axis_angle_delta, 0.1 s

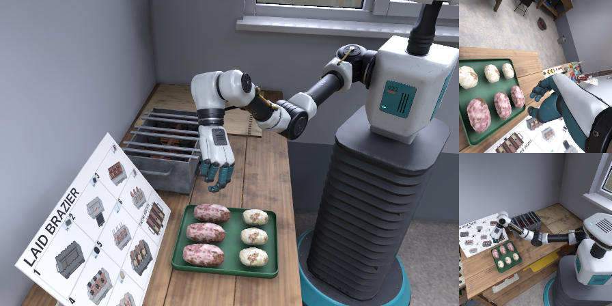R 685 -239 1008, 22 -18 -96, 38 92 -8, 17, tips 15 30 124, 23 63 125, 7 62 125, -10 40 66, -21 39 60. Base. Camera 1204 199 1561, -66 -49 -57, -62 79 3

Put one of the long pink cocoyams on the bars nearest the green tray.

position: 0.5 0.3 -0.7; rotation: 0.24 -0.09 -0.97 2.1; gripper: 2.9; thumb: 0.0 -0.9 0.0; index: 0.0 0.9 0.0; middle: 0.0 1.0 0.0; ring: 0.0 0.0 0.0; little: 0.0 0.0 0.0
base: 0.0 0.0 0.0
